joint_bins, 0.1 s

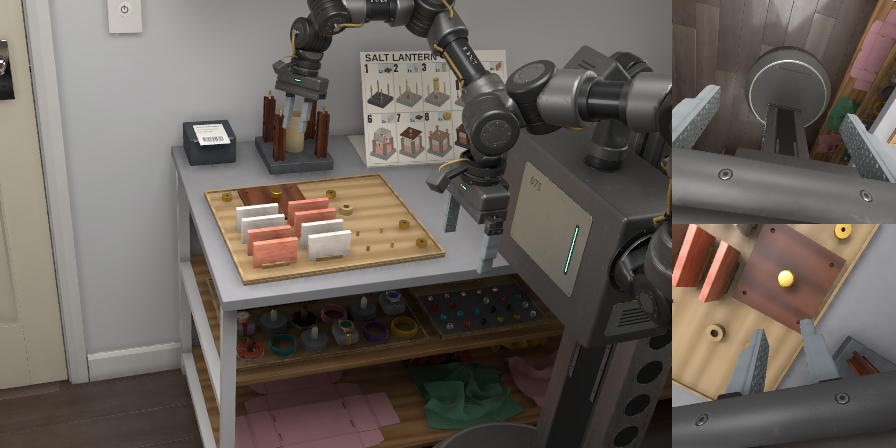R joints -11 121 8 90 -70 38 62, 435 -593 195, 19 17 -97, 68 -73 0, 30. L joints 161 15 -122 117 -45 56 -164, 370 112 307, 0 0 -100, 0 -100 0, 110. Torso joints 571. Base. Camera 969 1038 982, -32 -79 -52, -94 33 8

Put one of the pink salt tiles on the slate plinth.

128 123 134 143 129 117 160 71 128 128 128 128 128 128 128 255 128 128 128 128
